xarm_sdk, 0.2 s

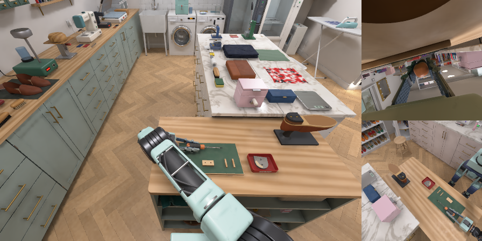R 545 66 38, 1 -96 -26, 100 1 1, 32. Base. Camera 3 137 765, 72 1 -70, 2 -100 0
arm.set_servo_cartesian([545.4, 65.6, 37.9, 177.9, 74.7, 88.4])
arm.set_gripper_position(196)
base.move(0.0, 0.0, 0.0)

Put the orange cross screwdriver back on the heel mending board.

arm.set_servo_cartesian([545.4, 64.9, 28.0, 177.9, 74.1, 88.8])
arm.set_gripper_position(0)
base.move(0.0, -0.1, 0.0)
